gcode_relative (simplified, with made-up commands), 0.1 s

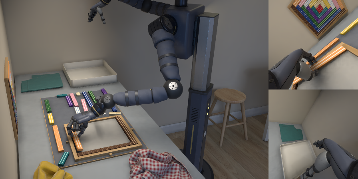R 622 5 430, 0 0 -100, 100 0 0, 96, tips 15 -12 123, 21 106 124, 4 106 125, -13 107 122, -28 104 102. L 287 685 41, 16 31 -94, -63 -69 -34, 21, tips 15 -29 124, 24 -64 126, 6 -64 126, -10 -40 63, -21 -39 57. Base. Camera -516 1609 804, 43 -81 -40, -88 -47 1

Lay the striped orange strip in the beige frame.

T2 G91 G1 X-1.2 Y0.4 Z-1.7 A-0.7 B-0.9 C0.0 S15.6
